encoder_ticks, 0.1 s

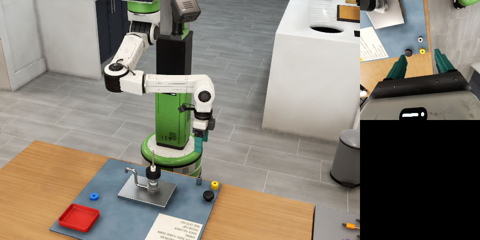R joints -1 80 -92 107 79 -91 17, 693 386 210, 0 0 -100, -100 -1 0, 72. Torso joints 561. Base. Camera 1951 704 1078, -82 -27 -51, -32 95 2
2041,2957,1000,3265,2952,1014,2245,72,561,0,0,2048

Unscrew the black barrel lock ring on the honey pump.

2043,3010,1046,3258,3024,964,2233,72,560,0,0,2048
